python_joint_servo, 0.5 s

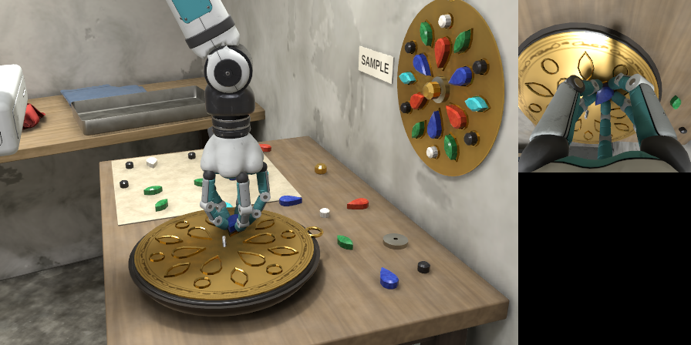R joints 19 35 120 1 26 33, 475 -138 59, -1 1 -100, 61 -79 -1, 24, tips 0 -19 147, 22 -7 147, 12 16 147, -11 18 147, -20 -8 147. Torso joints 748. Base. Camera 258 -916 470, 30 88 -38, 94 -33 -3
arm.servo_j([0.325, 0.604, 2.098, 0.010, 0.453, 0.584])
arm.gripper.move(0.024)
arm.move_thumb(0.000, -0.019, 0.147)
arm.move_index(0.022, -0.007, 0.147)
arm.move_middle(0.012, 0.016, 0.147)
arm.move_ring(-0.011, 0.018, 0.147)
arm.move_little(-0.020, -0.008, 0.147)
torso.move(0.748)
base.move(0.000, 0.000, 0.000)

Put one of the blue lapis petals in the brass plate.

arm.servo_j([0.324, 0.611, 2.094, 0.011, 0.450, 0.584])
arm.gripper.move(0.032)
arm.move_thumb(0.000, -0.024, 0.147)
arm.move_index(0.026, -0.008, 0.147)
arm.move_middle(0.014, 0.019, 0.147)
arm.move_ring(-0.014, 0.023, 0.147)
arm.move_little(-0.024, -0.008, 0.147)
